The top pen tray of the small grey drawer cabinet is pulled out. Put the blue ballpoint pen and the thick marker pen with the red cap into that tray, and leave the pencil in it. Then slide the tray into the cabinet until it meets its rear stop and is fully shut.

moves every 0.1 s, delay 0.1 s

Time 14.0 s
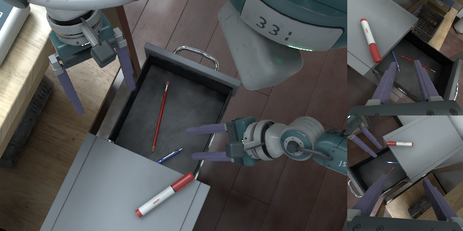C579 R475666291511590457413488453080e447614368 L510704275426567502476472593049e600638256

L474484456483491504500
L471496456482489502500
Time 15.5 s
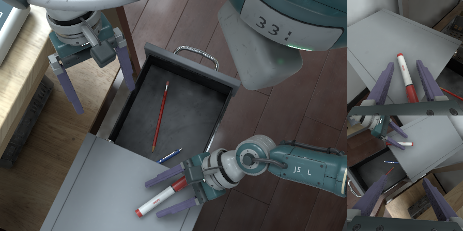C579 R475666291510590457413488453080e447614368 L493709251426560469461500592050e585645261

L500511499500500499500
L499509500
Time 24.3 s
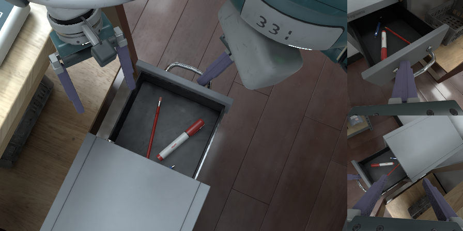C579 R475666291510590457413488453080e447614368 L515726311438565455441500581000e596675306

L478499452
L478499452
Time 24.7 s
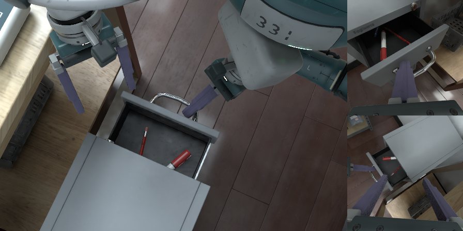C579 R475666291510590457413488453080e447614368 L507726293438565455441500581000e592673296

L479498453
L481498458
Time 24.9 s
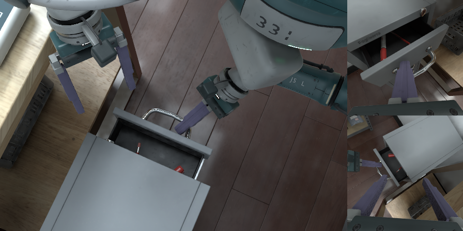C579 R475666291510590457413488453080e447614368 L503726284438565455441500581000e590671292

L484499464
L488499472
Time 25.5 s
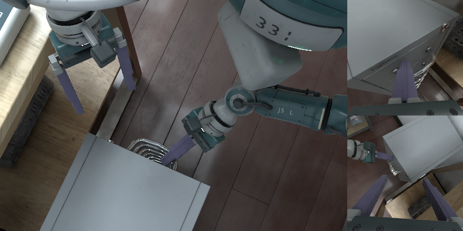C579 R475666291511590457413488453080e447614368 L497726271438564455441500581000e585668286

L498500495
hold
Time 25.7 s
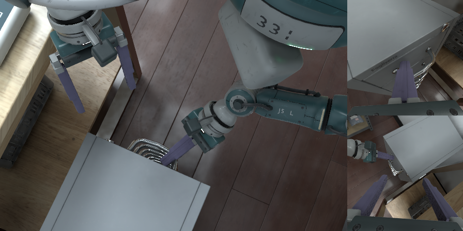C579 R475666292511590457413488453080e447614368 L497726271438564455441500581000e585668286

hold
L501500500
L506499507499499500540
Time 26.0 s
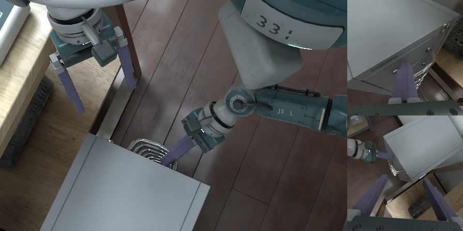C579 R475666292511590457413488453080e447614368 L497726271438564455441500581000e585668286

L515497517500500500540e513503503
L523497528500500500540e519505505
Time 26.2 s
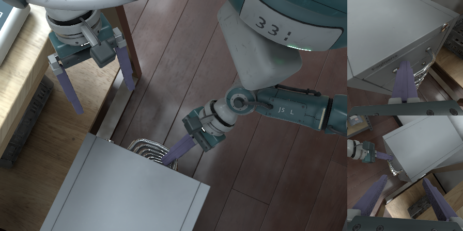C579 R475665291510590457413488453080e447614368 L499725273438564454441500581000e587669287

L527496531500500500540
L526495528500500500540
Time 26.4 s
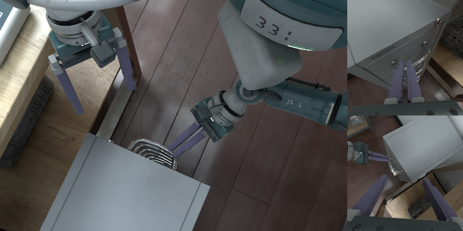C579 R475666291511590457413488453080e447614368 L505725279438564454441500581015e592670288

L521495521500500500540
L514497513500500500540
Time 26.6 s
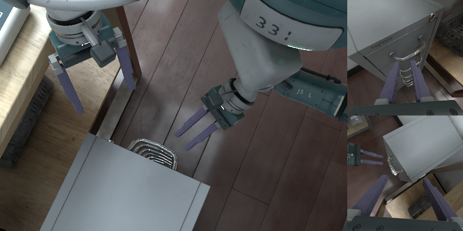C579 R475666291511590457413488453080e447614368 L509723284438564455441500581033e596671290

L506499506500500500540
L502499503500500500538
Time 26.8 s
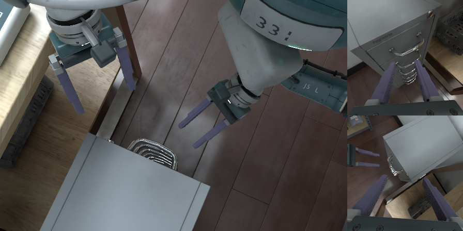C579 R475666291511590457413488453080e447614368 L511723286438564455441500581051e597671290

L500500500
hold
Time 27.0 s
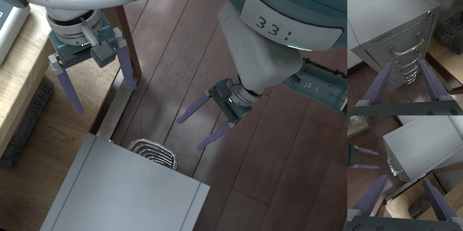C579 R475666291511590457413488453080e447614368 L511723286438564455441500581069e597671290

hold
hold
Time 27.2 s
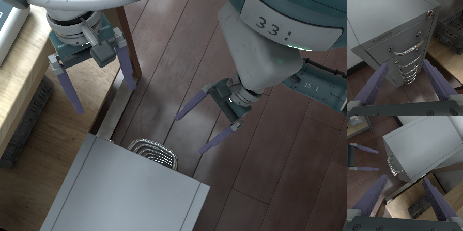C579 R475666291511590457413488453080e447614368 L511723286438564455441500581080e597671290

hold
hold
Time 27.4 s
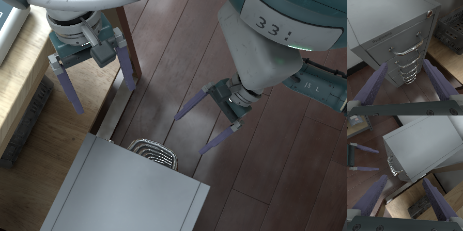C579 R475666291510590457413488453080e447614368 L511723286438564455441500581080e597671290

hold
hold
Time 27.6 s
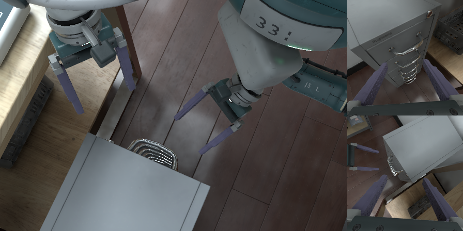C579 R475666291510590457413488453080e447614368 L511723286438564455441500581080e597671290

hold
hold
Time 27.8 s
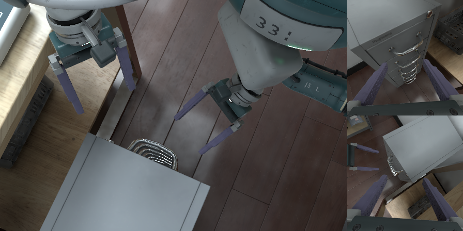C579 R475666291510590457413488453080e447614368 L511723286438564455441500581080e597671290

hold
hold
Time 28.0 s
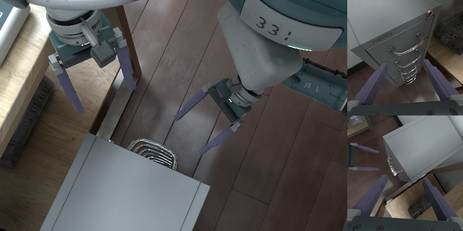C579 R475666291510590457413488453080e447614368 L511723286438564455441500581080e597671290

done
